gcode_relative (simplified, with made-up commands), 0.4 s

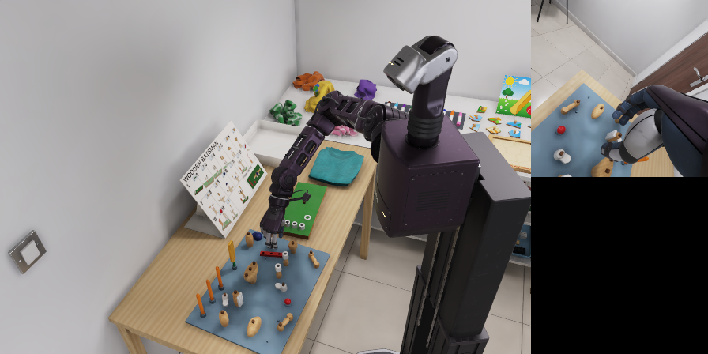R 358 -238 256, 0 0 -100, 53 85 0, 34, tips 13 16 105, 20 62 105, 5 62 105, -8 34 56, -18 33 50. Base. Camera 392 758 1335, -1 -77 -63, -99 8 -8

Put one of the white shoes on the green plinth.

G91 G1 X0.7 Y-0.2 Z-29.4
